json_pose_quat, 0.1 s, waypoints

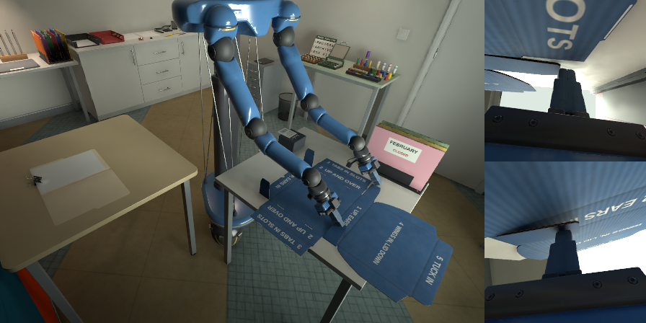R 775 -189 33, 72 9 -69, 1 99 14, 0. L 774 199 22, 71 5 -71, 0 100 7, 0. Base. Camera 965 -986 856, -55 58 -60, 70 71 5
{"right": {"position": [0.775, -0.189, 0.033], "rotation": [0.389, 0.031, 0.919, 0.063], "gripper": 0.000}, "left": {"position": [0.774, 0.199, 0.022], "rotation": [0.382, 0.014, 0.923, 0.035], "gripper": 0.000}, "base": [0.000, 0.000, 0.000]}

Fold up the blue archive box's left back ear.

{"right": {"position": [0.773, -0.189, 0.027], "rotation": [0.384, 0.026, 0.921, 0.063]}, "left": {"position": [0.775, 0.191, 0.042], "rotation": [0.382, 0.015, 0.924, 0.031], "gripper": 0.005}, "base": [0.000, 0.000, 0.001]}
